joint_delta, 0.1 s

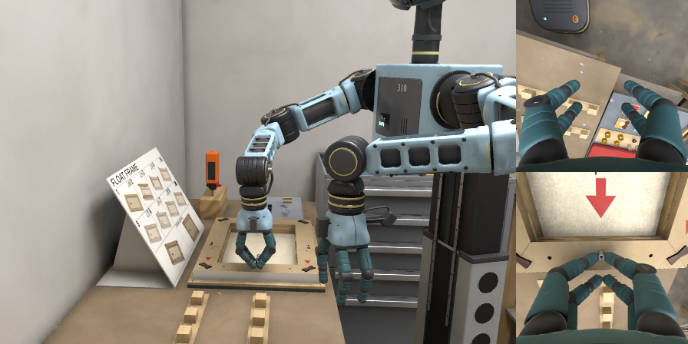R joints 67 12 -90 77 -108 81 83, 457 -2 44, -5 0 -100, -96 29 5, 6, tips 19 -12 130, 19 10 131, -19 9 130, -19 -7 130. L joints 66 81 -79 119 -99 81 129, 391 337 136, 0 0 -100, 0 100 0, 59, tips 18 38 131, 19 -38 131, -19 -38 131, -19 38 131. Torso joints 805. Base. Camera 716 1031 503, -24 -95 -22, -97 24 1

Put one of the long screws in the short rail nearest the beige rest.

R496500497496497495499494t500501499i500497499m500500500r500500501 L500500500500500500500501i500499500m500500500r500500500 B500500500
